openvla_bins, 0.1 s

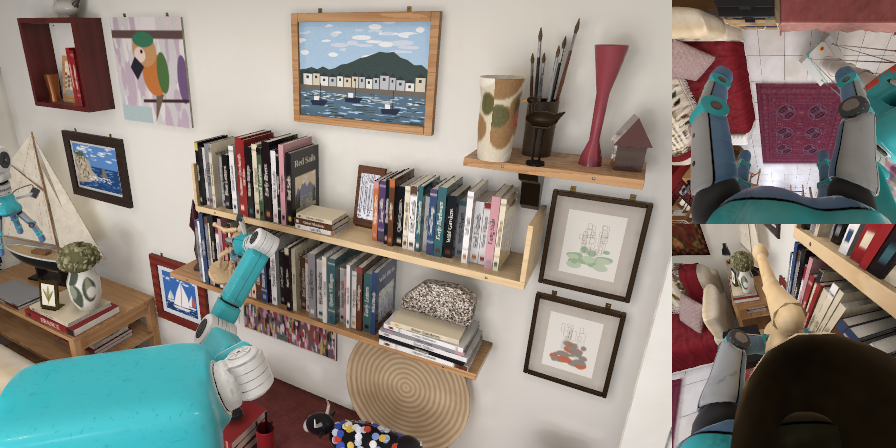R -327 74 1633, -55 9 83, 77 44 46, 20, tips 0 -15 120, 14 0 122, 0 19 122, -19 0 120. L -843 43 1300, 0 93 36, 97 -9 23, 126, tips 0 73 123, 73 0 123, 0 -73 123, -73 0 123. Camera 1450, 0 -93 -36

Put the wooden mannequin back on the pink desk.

127 131 130 127 128 128 10 128 128 128 128 128 128 128 128 128 128 128 128 128 128 128 128 128 128 255 128 128 128 128 128 128 128 128 128 128 128 128
